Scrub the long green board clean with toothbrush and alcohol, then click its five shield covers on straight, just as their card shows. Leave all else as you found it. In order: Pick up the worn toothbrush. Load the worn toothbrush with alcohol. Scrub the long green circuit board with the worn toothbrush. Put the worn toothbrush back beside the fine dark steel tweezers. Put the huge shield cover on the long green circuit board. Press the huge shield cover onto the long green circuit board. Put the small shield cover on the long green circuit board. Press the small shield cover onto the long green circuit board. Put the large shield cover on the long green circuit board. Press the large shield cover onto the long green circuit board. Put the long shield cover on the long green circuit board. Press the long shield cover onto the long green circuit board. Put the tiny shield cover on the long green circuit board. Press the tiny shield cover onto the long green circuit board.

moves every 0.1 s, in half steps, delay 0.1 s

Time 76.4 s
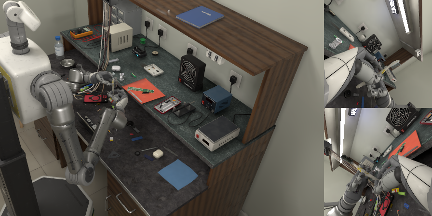C539 R456779624435498576576501565000t518540622i519561624m507547570r489545562e434794490 L456766625565498424424504435009t516464635i525438636m507439636r488440631e319782652

Rt501510496m500501498r499502499 Lt500500499i500499500m500499500r500499500
Lt500503500i500497500m500497500r500496500
Lt499507500i499492500m500492500r500492500
Li500492500m500491500r500491500
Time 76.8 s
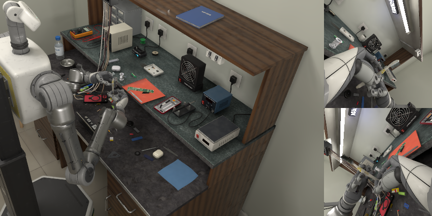C539 R456779624435498576576501565000t518540622i519561624m507548568r489547560e434794490 L456766625565498424424504435014t516466634i525436635m507436635r488437631e319782652

Lt499503500r500493501
Li500498500
hold
Rt501510496
Rt501510496 Lr501500500
Rt501510496 L497498499
Rt501510496 L494498505
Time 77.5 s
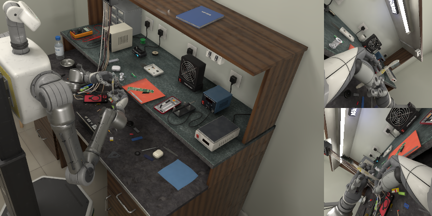C539 R456779624435498576576501565000t518540622i519561624m507548568r488547560e434794490 L456766625565498424424504435026t515470634i525429635m507428635r488428632e319782652

Rt501510496 L486500513
Rt501510496 L475500527
R499500494497500499500t501510496 L467500537500498500500
R509506481490500492500t501510496 L470502545502484504500
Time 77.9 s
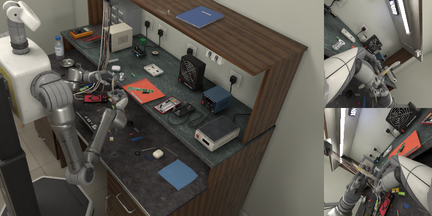C539 R456779624435498576576501565000t518540622i519561624m507548568r488547560e434794490 L453766628565498424424504435026t515470634i525429635m507428635r489428631e316781653

R515514466478500481500t501510496 L483502545504466509500
R515522460467500471500t501510496 L504504538507446515500
R511530462460500466500t501510496 L519506531508430518500
R510532465456498463500t501510496 L524506528509422520500
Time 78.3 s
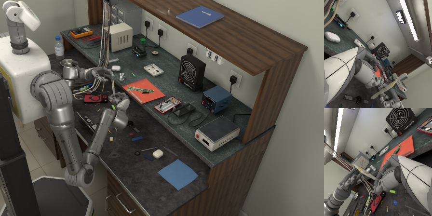C539 R458783619436517575576501565000t518540622i519561624m507548568r488547560e434794486 L450767638580505440440502420026t515470634i525428635m507428635r489428631e310782648

R510532465456498461500t501510496 L529502530514426525500
R508532465456500461500t501510496 L534490535523448536500
R506534466456500461500t501510496 L538478540532474545500e602482572
R504534470456498461500t501510496 L535468543537508551500e583440640
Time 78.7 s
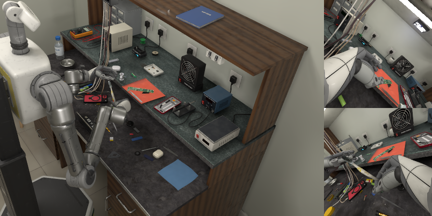C539 R461792611446555563576501564000t518540622i519561624m507548568r488547560e436793485 L457768647595525484483505402026t515470634i525428635m507428635r489428631e325792633

R505536473455498459500t501510496 L529462539537534556500e560402673
R510536478455498459500t501510496 L513458529535546557500e541372675
R510536480454498462500t501510496 L498456519533548557500e534354659
R507536477454498462500t501510496 L487458510533548557500e532344637
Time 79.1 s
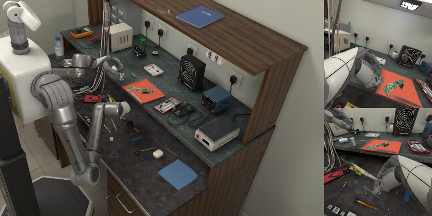C539 R464801604466585541576500564000t518540622i519561624m507548568r488547560e440792488 L463763655576562482462520410026t515470634i525428635m507428635r489428631e338775665

R503540472456498461500t501510497 L487460506533548557500
R497546464456498463500t501510497 L495460509532548556500
R494554463462498469500t501510496i502490495 L502462510531546552500
R495558474476500480500t501510496 L507466510525538546500
